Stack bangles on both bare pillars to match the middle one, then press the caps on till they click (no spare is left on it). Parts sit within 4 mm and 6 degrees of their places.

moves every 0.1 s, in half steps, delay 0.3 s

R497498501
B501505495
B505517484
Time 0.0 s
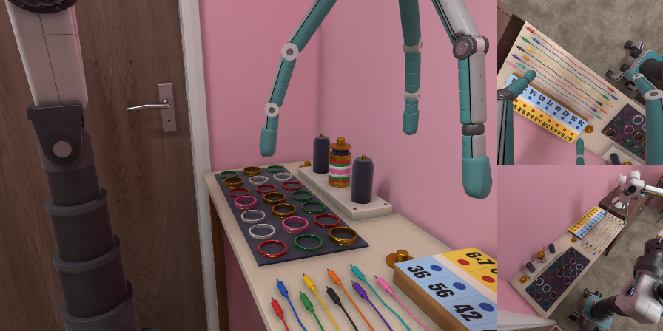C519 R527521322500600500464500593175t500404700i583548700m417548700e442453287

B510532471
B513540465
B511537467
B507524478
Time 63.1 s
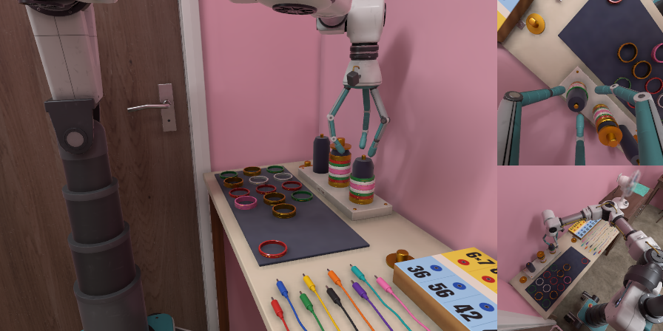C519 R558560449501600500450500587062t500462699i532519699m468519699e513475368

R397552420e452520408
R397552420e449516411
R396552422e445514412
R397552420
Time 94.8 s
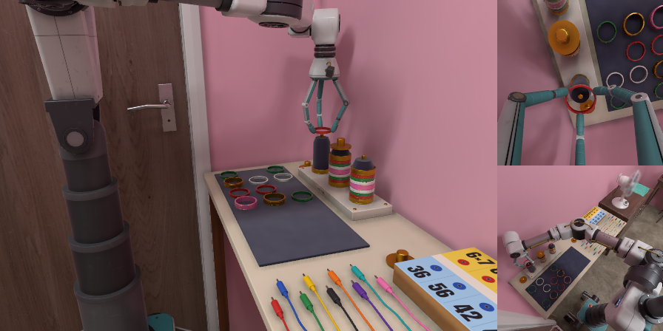C519 R552562512500600500413500550053t500469699i529517699m471517699e511479429

R497602501
R497592501
R497570501t500506499i492495498m508495498
R496540501t500499500i499500500m500500501
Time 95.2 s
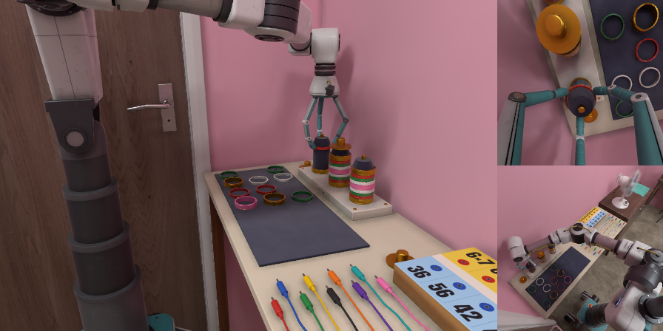C519 R552576511500600500413500550053t500469699i529517699m471517699e509485431

Ri501500500m499501500
Rt500499500i501501500m499501500
Rt500498500i502501500m499501499
Rt500497500i502501500m498501500
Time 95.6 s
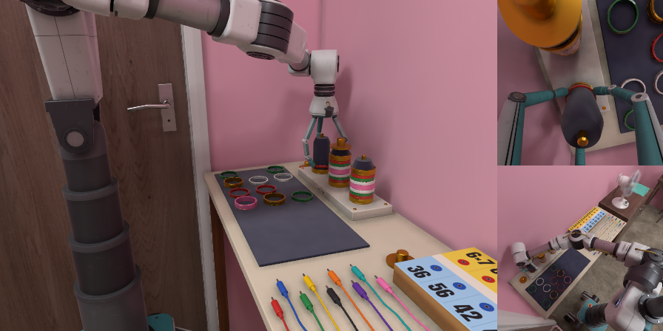C519 R552588511500600500413500550054t500468699i529517699m470517700e506493435

R497498501t500495500i503502500m497502500
Rt500496500m498501500
hold
Rt500499500
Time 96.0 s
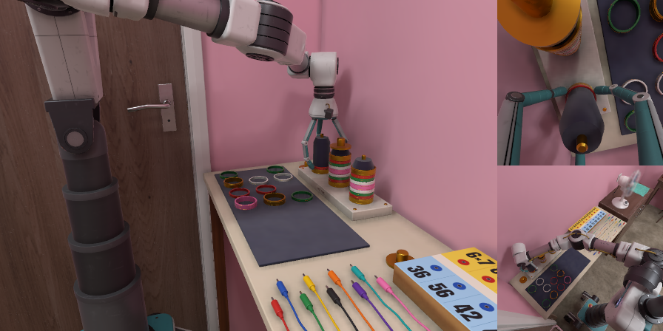C519 R552589511500600500413500550060t500465699i532518699m468519699e506493435

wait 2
R497468501e506482496
R497436501e515462488
R498396499e525440479
R496372501i500499500
R483360506t500504500i494496499m506496499
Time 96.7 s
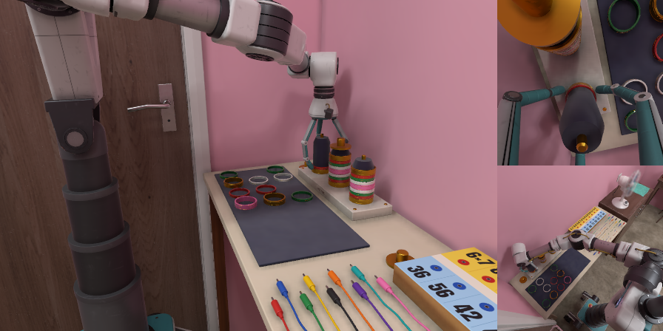C519 R552589511500600500413500550065t500461699i534520699m466520699e506493434

R466368517t500501500i499499500m501499500
R432408535t500504499i495497499m505497499
R404458548t500499501i502502501m498501501e496480516
R384506560t500498501e487504529
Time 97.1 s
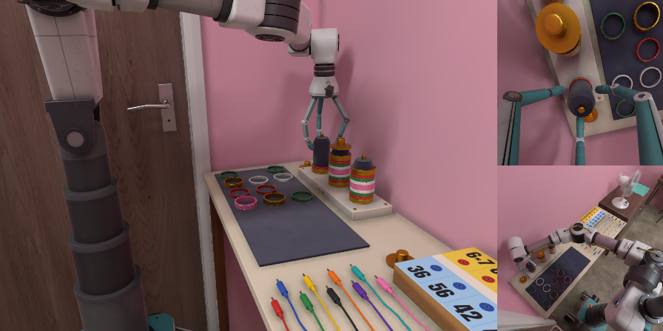C519 R552571511500600500413500550062t500462699i532518699m468519699e510483430

R379540563m497502501e481522540
R384568560e476540542
R393588555e471552545
R414608543e468562542
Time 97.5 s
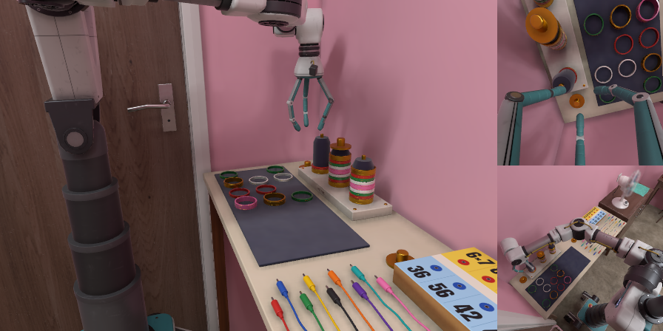C519 R540561518500600500413500550060t500463700i531518700m469518700e511478431

R435620534
R456614520
R475594510
R488560504
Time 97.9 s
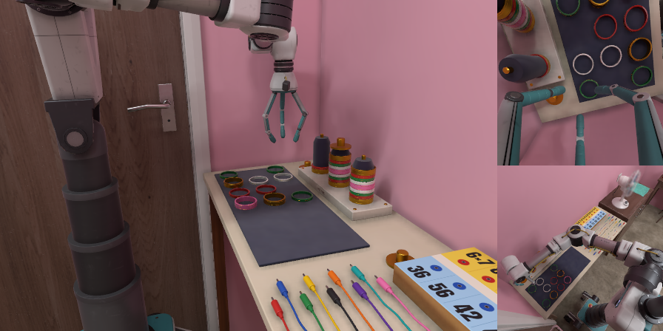C519 R523573527500600499413500550062t500462700i532519700m468519700e507484438

hold
hold
hold
hold
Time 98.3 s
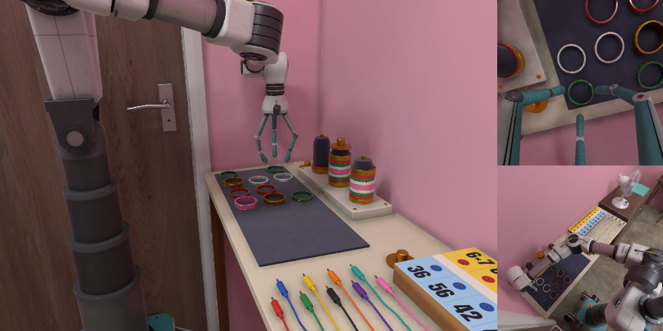C519 R518589529500600499413500550062t500462700i532519700m468519700e502494441

hold
R498512499
R500526500
R498536499
R497536501
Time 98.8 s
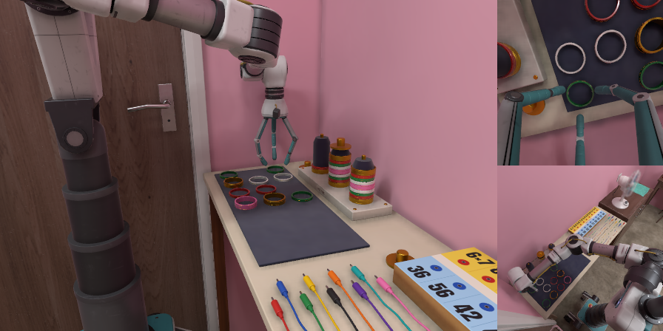C519 R517591529500600500413500550062t500462700i532519700m468519700e502495442

R498524499
hold
R498504499
Rt500503500i497498500m503498500
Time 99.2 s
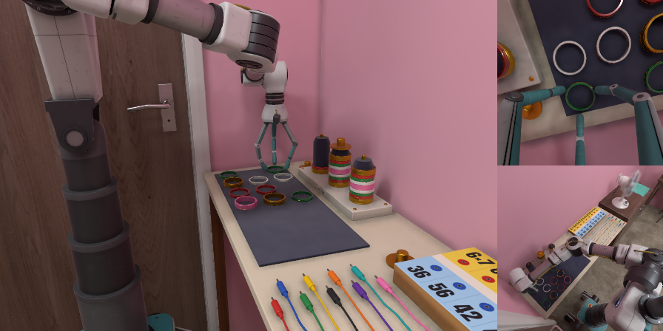C519 R518596529500600500413500550062t500462700i532519700m468519700e500497442

Rt500505500i495497500m504497500
Rt500505500
Rt500505500i495497500m505498500
Rt500503499i496497499m504498499
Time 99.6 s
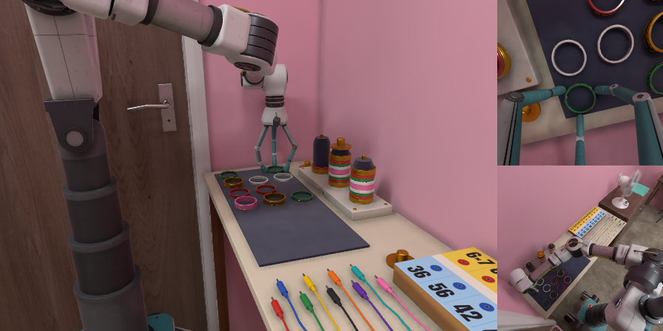C519 R518597529500600500413500550060t500464700i532519700m468518700e500498443

Rt500507498i490494497m510494497
Rt500512497i483490496m516491496
Rt500512497i483490496m516491496
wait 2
R500470500
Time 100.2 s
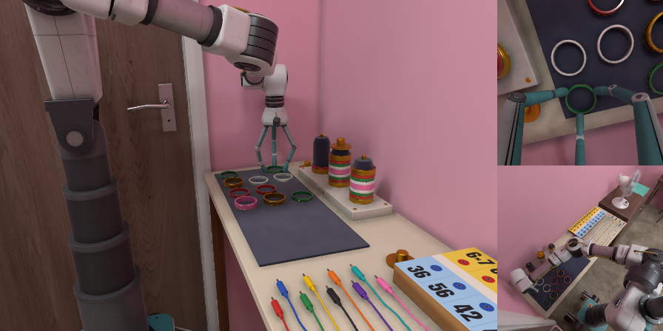C519 R517597529500600500413500550053t500469699i529517699m471517699e500498443

R503438499e520460492
R512396496
R524372487
R542366477
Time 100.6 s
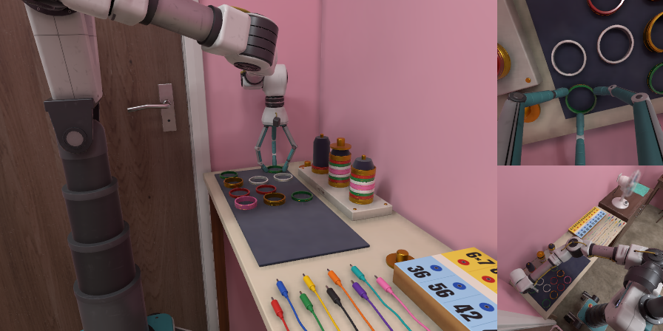C519 R517597529500600500413500550052t500469699i529517699m471517699e500498443

R564372466
R585390454
R603408446
R613426441e521456467
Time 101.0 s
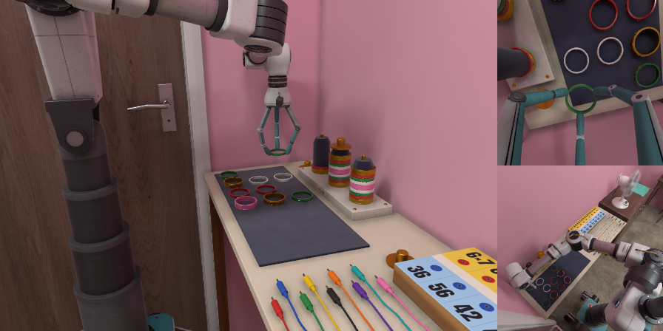C519 R521580528500600500413500550052t500469699i529517699m471517699e505488439

R618438439e516462474
R602464448
R579486458
R546502474
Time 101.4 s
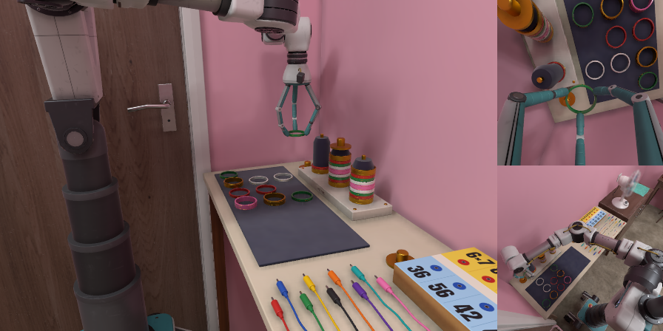C519 R536564520500600500413500550052t500469699i529517699m471517699e510480432

hold
R506500496
hold
hold
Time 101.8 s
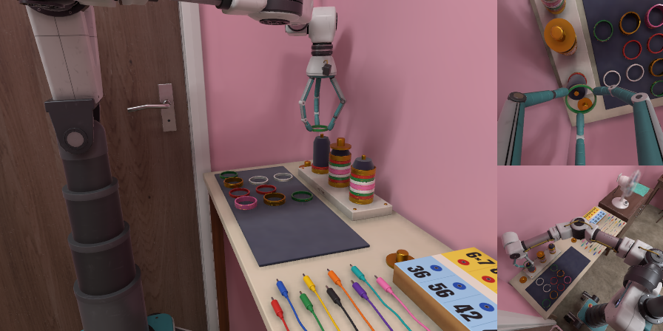C519 R551560512499600500413500550052t500469699i529517699m471517699e511477429

hold
R497520501
R500542500
R500566500
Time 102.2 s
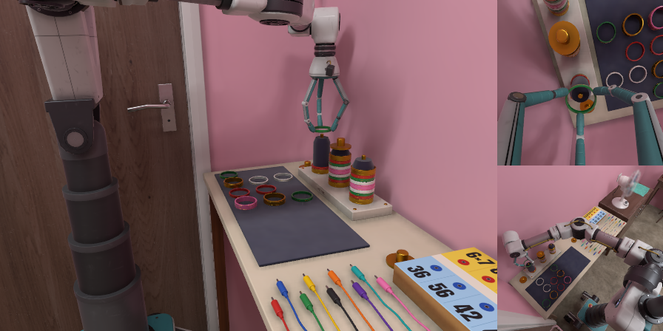C519 R552560511500600500413500550052t500469699i529517699m471517699e511477429

R500578500
R497588501
R496596501e480550520
R496592501e479546522
